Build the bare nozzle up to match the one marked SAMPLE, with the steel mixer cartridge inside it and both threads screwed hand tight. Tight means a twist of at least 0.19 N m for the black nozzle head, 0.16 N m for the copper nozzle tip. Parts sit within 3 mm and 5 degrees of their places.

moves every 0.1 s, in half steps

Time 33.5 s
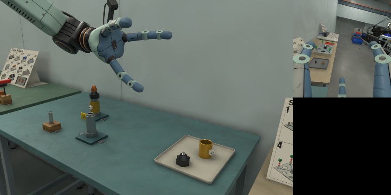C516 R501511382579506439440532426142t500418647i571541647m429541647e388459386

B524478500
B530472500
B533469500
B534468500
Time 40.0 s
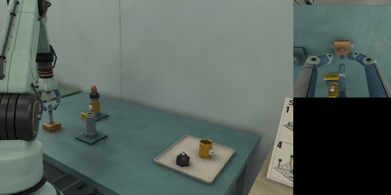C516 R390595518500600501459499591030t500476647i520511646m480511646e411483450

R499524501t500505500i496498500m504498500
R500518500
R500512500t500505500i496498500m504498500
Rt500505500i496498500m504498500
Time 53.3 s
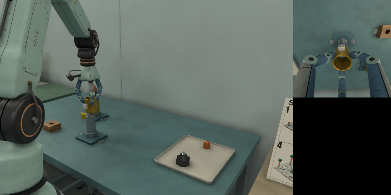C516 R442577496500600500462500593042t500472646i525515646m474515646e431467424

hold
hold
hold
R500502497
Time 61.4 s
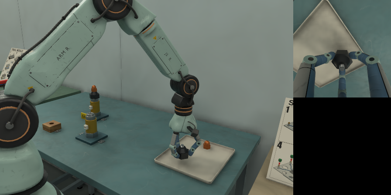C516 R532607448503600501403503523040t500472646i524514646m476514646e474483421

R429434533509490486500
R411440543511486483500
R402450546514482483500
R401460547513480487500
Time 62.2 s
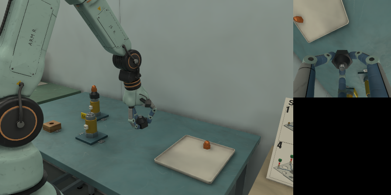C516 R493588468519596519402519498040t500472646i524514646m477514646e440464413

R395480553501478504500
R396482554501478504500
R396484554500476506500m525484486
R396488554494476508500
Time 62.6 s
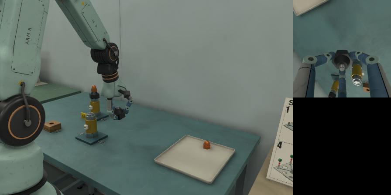C516 R471584480513597522403518481040t500472646i524514646m477514646e433462411

R398492556487478510500
R403498553483478511500
R413500549482480510500
R429504539480484508500
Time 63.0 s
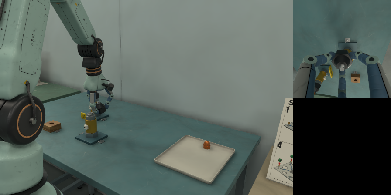C516 R450583491505599512407509465040t500472646i524514646m476514646e432465419

R446510531480486505500
R464512521484490504500
R480512511490494504500
R493508504494498503500
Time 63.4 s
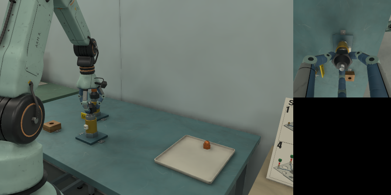C516 R441585496501600501410501457040t500472646i524514646m476514646e431468428

hold
hold
R500498500501500501500
hold
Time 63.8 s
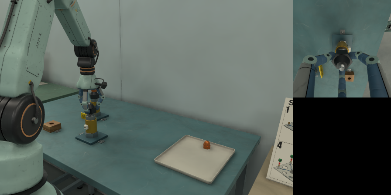C516 R441586496500600500410500457040t500472646i524514646m476514646e431469429

hold
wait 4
R500500500
hold
hold
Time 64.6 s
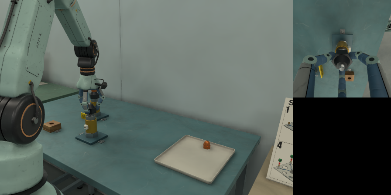C516 R441586496500600500410500457040t500472646i524514646m476514646e431469429

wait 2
R500500500
R500504500
R500508500
R501510499
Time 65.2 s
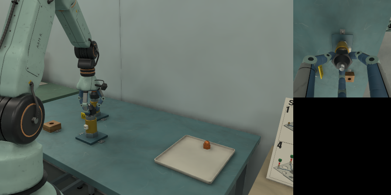C516 R441588496500600500410500457040t500472646i524514646m476514646e431469430

R501508499
R500498500
hold
hold
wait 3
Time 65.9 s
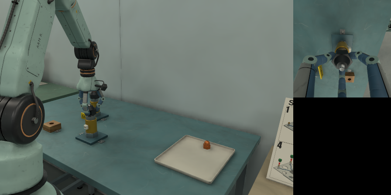C516 R441588496500600500410500457040t500472646i524514646m476514646e431469430

R500498500500502500500
R500500500500532500500
R501500499500572500500
R501500499500596500500
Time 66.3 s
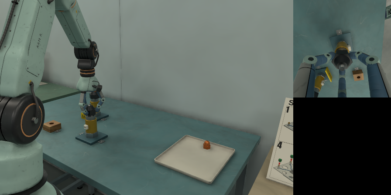C516 R441588496500600500400500491040t500472646i524514646m476514646e431469430

R500502500500604500500
R500502500499604501500
R501500499500602503500
R500500497500606500500
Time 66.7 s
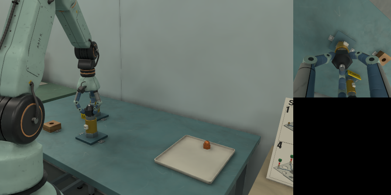C516 R441588496500600500423500563040t500472646i524514646m476514646e431470430

R499500499500604500500
R499502499500604500500
R500502500501604501500
R499500499501604501500
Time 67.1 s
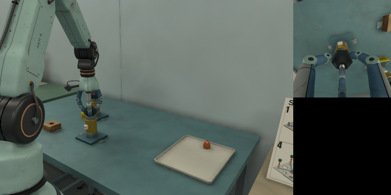C516 R441588496500600500490500600040t500472646i524514646m476514646e431470430

R499500499499604501500
R499500499499604501500
R499500499500604500500
R499500499501604501500
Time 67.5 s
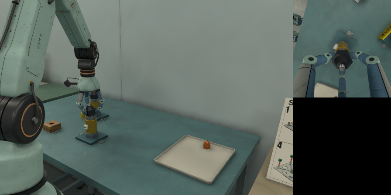C516 R441588496500600500563500578040t500472646i524515646m476514646e431470430

R499500499501606501500
R500500500500604500500
R500500500500604500500
R499500499500604500500
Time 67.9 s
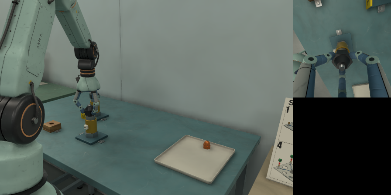C516 R441588496500600500599500510040t500472646i524514646m476514646e431470430

R500500500500604500500
R500500500500604500500
R500500500501604501500
R500500500501604501500
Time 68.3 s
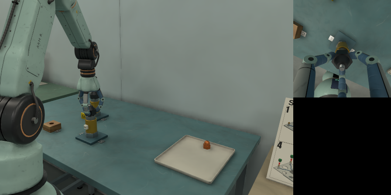C516 R441588496500600500578500437040t500472646i524514646m476514646e432470430

R500500500500604500500
R500500500500604500500
R500500500500602500500
R500500500500572500500
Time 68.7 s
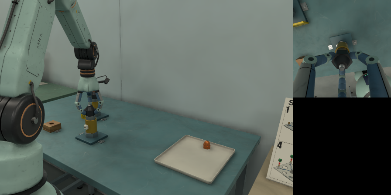C516 R441588496500600500515500401040t500472646i524514646m476514646e431469430

R500500500500532500500
Ri475487487m525484486
hold
Rt500518493i477488489m523485488
Rt500508497i489494496m511493496
Rt500499500i501500500m500501500
Rt500497500i502501500m498501500
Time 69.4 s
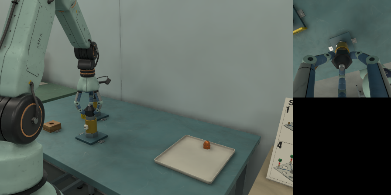C516 R441588496500600500507500400043t500470646i525515646m475514646e431469430

Rt500496500i504502500m497502500
R500502500t500492500i507504500m492505500
Ri507504500m492505500
Rm495503500
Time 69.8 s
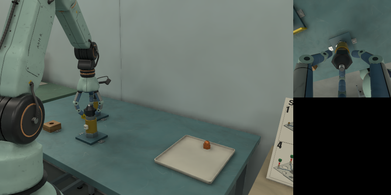C516 R441588496500600500507500400059t500462646i532519646m468519646e431470430

R500500500500498500500
R500500500500464500500
R500500500499418499500
R500500500499392499500
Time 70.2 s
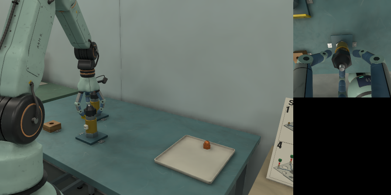C516 R441588496500600500546500411061t500462646i533520646m467519646e431470430

R500498500500386500500
R501498501500384500500
R501500501500384500500
R500500500500382500500
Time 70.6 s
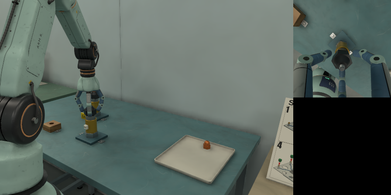C516 R441588496500600500597500477061t500462646i533520646m467519646e431470430

R500500500500384500500
R500500500500384500500
R500500500500384500500
R500500500500384500500
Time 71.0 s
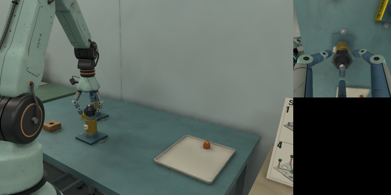C516 R441588496500600500580500560061t500462646i533520646m467519646e431470430

R500500500500384500500
R500500500500382500500
R500500500500382500500
R500500500500384500500
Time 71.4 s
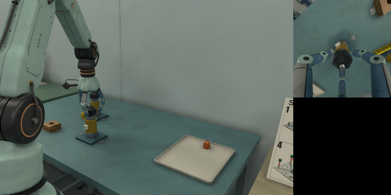C516 R441588496500600500505500600061t500462646i533520646m467519646e431470430

R500500500499384499500
R500500500499384499500
R500500500500384500500
R500500500500382500500
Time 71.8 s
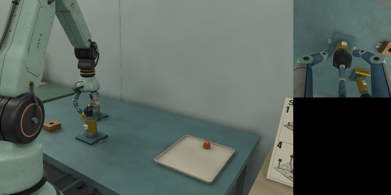C516 R441588496500600500426500567061t500462646i533520646m467519646e431470430

R500500500500384500500
R500500500500386500500
R500500500500384500500t500501500i499499500m502499500
R500500500500382500500t500511500i491494500m510494500
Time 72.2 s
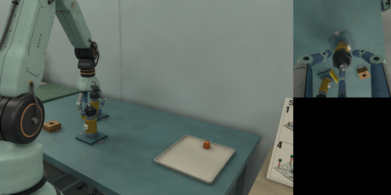C516 R441588496500600499401500487059t500462646i533519646m468519646e432470430

R500500500500384500500
R500500500500418500500t500501500i499500500m501499500
R500500500501466499500t500505499i492496498m509495497
Rt500513495i483490493m519490492
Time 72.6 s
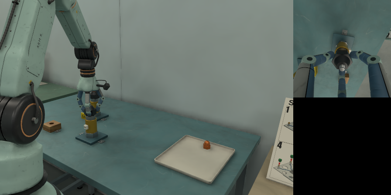C516 R441588496501600500418500442043t500470646i526515646m475514646e431470430

R500500500500500500500t500523491i473484486m528484485
Rt500520492i475486488
R501500499500502500500m526486486
R501500499500534500500
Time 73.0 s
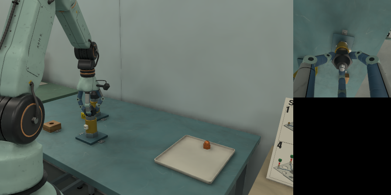C516 R441588496500600500416500445040t500472646i524514645m476514646e431470430

R500500500500582500500
R500500500500610500500m526485486
R501500499500616500500
R501500499500616500500
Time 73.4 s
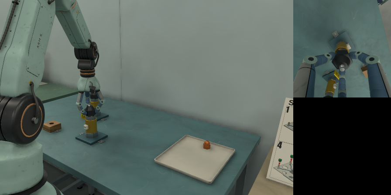C516 R441588496501600500402501522040t500472645i524514645m476514646e431470431

R500500500500614500500
R500500500500616500500
R500500500501618501500
R500500500501618501500
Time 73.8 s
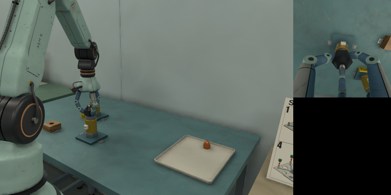C516 R441588496500600500454500589040t500472645i525514646m476514646e431470431

R500500500500618500500
R500500500500616500500
R500500500500616500500
R500500500500616500500i475487487
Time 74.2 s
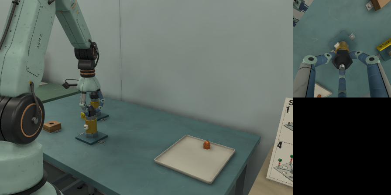C516 R441588496500600500539500592040t500472645i525514646m476514646e431470431

R500500500500618500500
R500500500500616500500
R500500500500614500500
R500500500500616500500
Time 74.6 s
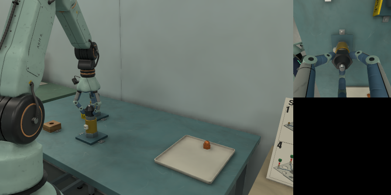C516 R441588496500600499595500530040t500472646i525514645m476514646e432470431

R500500500500618500500
R500500500500616500500
R500500500500616500500
R501500499500616500500
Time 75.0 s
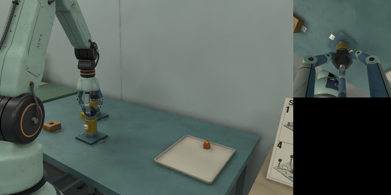C516 R441588496500600500584500446040t500472646i525514645m476514646e432470431

R501500499500618500500t500517493i477489489m523486488
R500500500500616500500t500508497i489495496m511493496
R500500500500614500500t500499500i501500500m500501500
R500500500500582500500t500498500i502501500m498502500
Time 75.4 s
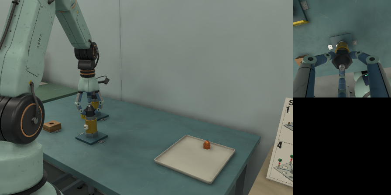C516 R441588496500600500516500401043t500470646i526514646m475515646e432470430

R500500500500534500500t500496500i504502500m497502500
Rt500492500i506505500m492504500
Rt500492500i506505500
Rt500495501i504503501
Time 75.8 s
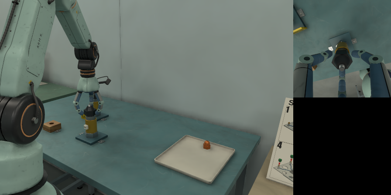C516 R441588496500600500508500400058t500462646i532519646m468519646e432470430

Rm498501500
R500500500499466499500
R501500499499418499500
R500500500500390500500
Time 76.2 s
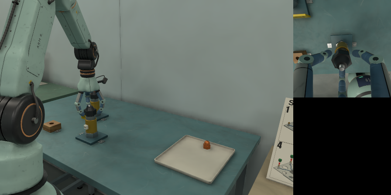C516 R441588496501600500546499411060t500462647i533519647m467519646e431470431

R501500501500384500500
R501500501500382500500
R500500500500382500500
R501500499500382500500
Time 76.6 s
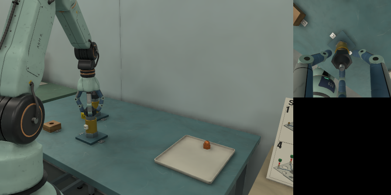C516 R441588496501600500598499479060t500462647i533519647m467519646e431470431

R501500499500382500500
R500500500499382501500
R500500500499382501500
R500500500500384500500
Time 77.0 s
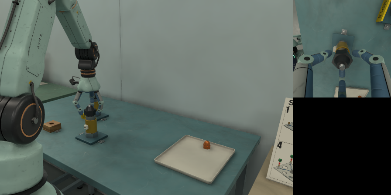C516 R441588496500600499578500563060t500462647i533519647m467519646e432470431

R500500500500384500500
R500500500500382500500
R500500500500382500500
R500500500500382500500
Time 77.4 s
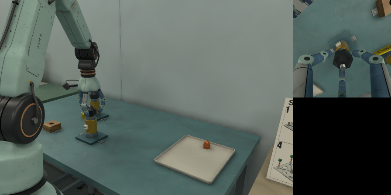C516 R441588496500600500501500600060t500462647i533519647m467519646e432470430

R499500501500382500500
R500500500500384500500
R500500500500382500500
R500500500500382500500
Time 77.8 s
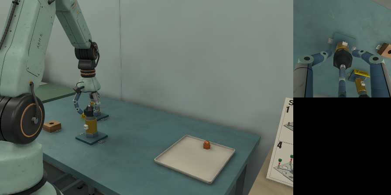C516 R441588496500600500423500564060t500462647i533519647m467519646e432470431

R500500500500382500500
R500500500500382500500
R500500500500384500500t500503500i498499500m502499500
R500500500500382500500t500509500i493496500m507496500
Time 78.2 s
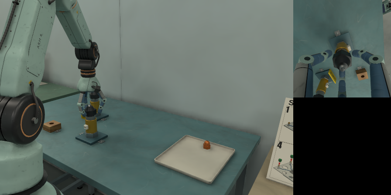C516 R441588496500600499402500482058t500463647i532519647m468519646e432470431

R500500500500384500500t500507498i491495498m508495498
R500500500500418500500t500506500i496497500m504498500
R500500500500464500500t500505500i496498500m503498500
Rt500503501m498501501
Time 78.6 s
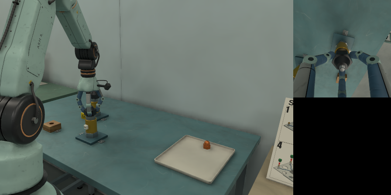C516 R441588496500600499422499438044t500471647i526515646m473516646e432470431

Rt500504498i494496498m506497498
R500500500500502500500t500512495i484490493m517490493
R500500500500536500500t500519491i476486487m526485487
R500498500500584500500t500519492i476486487m526485487
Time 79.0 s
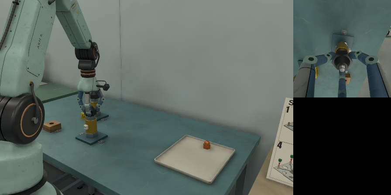C516 R441589496500600499411500454040t500472646i524513646m475515646e432470431

R500498500501610499500t500519492m524485488
R500498500501618499500
R500498500500618500500i475487487
R501498501500618500500
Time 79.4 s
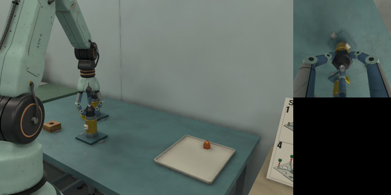C516 R441589496500600500408500539040t500473646i524513646m475515646e432470431

R501498501500618500500
R501498501500618500500
R501498501500618500500
R503498500500618500500
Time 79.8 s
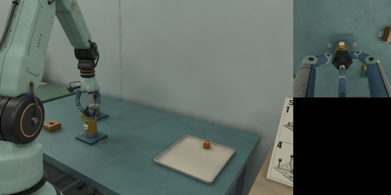C516 R441589496500600499471501596040t500472646i524513646m476515645e432470431

R503498500500618500500
R503498500500618500500
R503498500500618500500
R503498500500618500500i474489487m522484488
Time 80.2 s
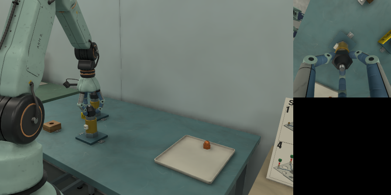C516 R441589496500600500556500583040t500472646i525513646m476515645e432470431

R503498500500620500500
R501498499500620500500
R503498497500618500500
R503498497500618500500
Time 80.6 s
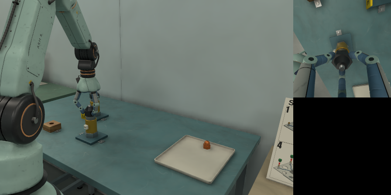C516 R441589496500600500600500509040t500472646i524513646m475514645e432470431

R503498497500618500500
R501498499500618500500
R501498499500618500500
R501498499499618501500t500518493i477490489m521486490
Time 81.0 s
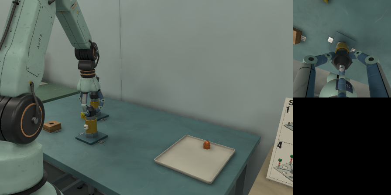C516 R441589496500600500570500429040t500472646i524513646m475514646e432470431

R500498497499618501500t500508497i489495496m510494496
R500498497499618499500t500499500i501500500m500501500
R500498497499584499500t500497500i502501500m498501500
R500500500500534500500t500496500i504503500m497502500
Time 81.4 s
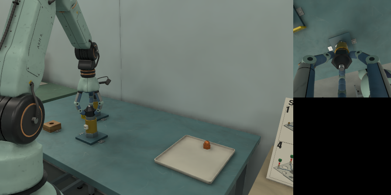C516 R441589496500600499508499400045t500469646i526514646m473515646e432470431

R500500500t500493500i507505500m493504500
Rt500493500i507505500
R500500500500500500500
R500500500500498500500t500498500
